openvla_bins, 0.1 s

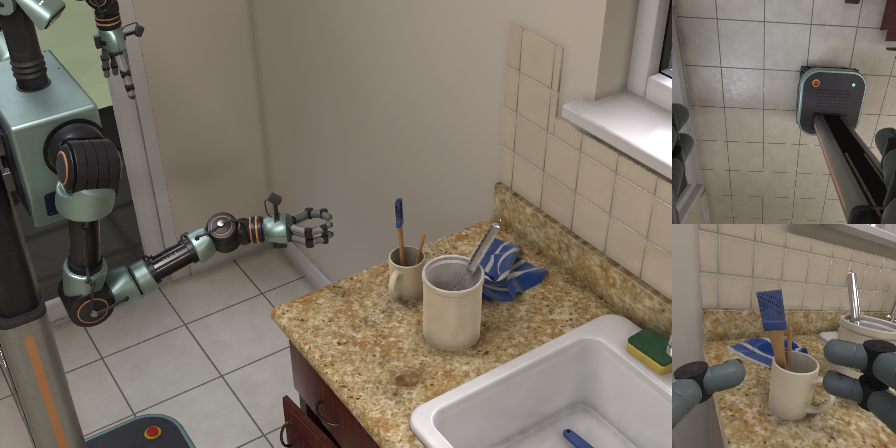R -9 -2 2020, 100 -9 0, 3 42 -91, 49, tips 0 -34 131, 12 33 132, -12 33 132. L -535 -353 2322, 5 82 58, 51 47 -72, 126, tips 0 75 145, 12 -74 147, -12 -74 147. Camera 1339, -5 -82 -58

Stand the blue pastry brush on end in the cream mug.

done
